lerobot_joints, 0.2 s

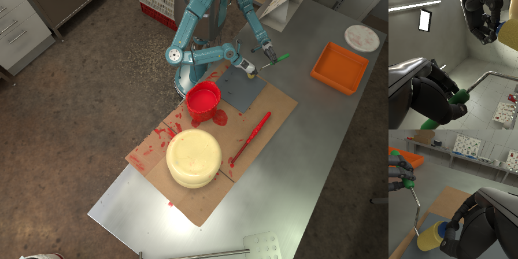R joints -23 61 15 133 37 -53 69, 411 -339 117, 26 39 -88, 92 -39 9, 5, tips 18 32 106, 18 60 108, 6 45 63. L joints 39 -12 -53 54 -5 25 -2, 524 -234 136, 70 -66 -26, 15 50 -85, 16, tips 16 -29 124, 21 -60 125, 4 -60 125. Torso joints 370. Base. Camera 337 -1195 1160, -9 35 -93, 94 35 4
{"right_j1.pos": -22.9, "right_j2.pos": 61.2, "right_j3.pos": 15.1, "right_j4.pos": 133.5, "right_j5.pos": 37.3, "right_j6.pos": -52.6, "right_j7.pos": 69.4, "right_grip.pos": 6, "right_thumb_x.pos": 18.1, "right_thumb_y.pos": 32.3, "right_thumb_z.pos": 106.0, "right_index_x.pos": 18.0, "right_index_y.pos": 60.2, "right_index_z.pos": 108.0, "right_middle_x.pos": 6.3, "right_middle_y.pos": 45.1, "right_middle_z.pos": 62.5, "left_j1.pos": 38.7, "left_j2.pos": -11.7, "left_j3.pos": -53.2, "left_j4.pos": 54.3, "left_j5.pos": -5.0, "left_j6.pos": 25.4, "left_j7.pos": -1.9, "left_grip.pos": 16, "left_thumb_x.pos": 16.0, "left_thumb_y.pos": -29.0, "left_thumb_z.pos": 123.9, "left_index_x.pos": 20.6, "left_index_y.pos": -59.5, "left_index_z.pos": 125.0, "left_middle_x.pos": 4.0, "left_middle_y.pos": -59.9, "left_middle_z.pos": 125.0, "t1.pos": 369.9, "forward.pos": 0.0, "left.pos": 0.0, "turn_left.pos": 0.0}

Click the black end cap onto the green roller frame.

{"right_j1.pos": -22.3, "right_j2.pos": 60.7, "right_j3.pos": 13.9, "right_j4.pos": 133.2, "right_j5.pos": 36.4, "right_j6.pos": -52.4, "right_j7.pos": 69.6, "right_grip.pos": 0, "right_thumb_x.pos": 18.0, "right_thumb_y.pos": 36.2, "right_thumb_z.pos": 103.7, "right_index_x.pos": 19.2, "right_index_y.pos": 53.5, "right_index_z.pos": 104.6, "right_middle_x.pos": 6.3, "right_middle_y.pos": 45.1, "right_middle_z.pos": 62.4, "left_j1.pos": 38.7, "left_j2.pos": -11.7, "left_j3.pos": -53.2, "left_j4.pos": 54.3, "left_j5.pos": -5.0, "left_j6.pos": 25.3, "left_j7.pos": -1.9, "left_grip.pos": 1, "left_thumb_x.pos": 18.9, "left_thumb_y.pos": -49.4, "left_thumb_z.pos": 116.9, "left_index_x.pos": 20.0, "left_index_y.pos": -44.8, "left_index_z.pos": 119.3, "left_middle_x.pos": 4.6, "left_middle_y.pos": -52.4, "left_middle_z.pos": 121.3, "t1.pos": 369.9, "forward.pos": -0.1, "left.pos": 0.0, "turn_left.pos": 0.0}
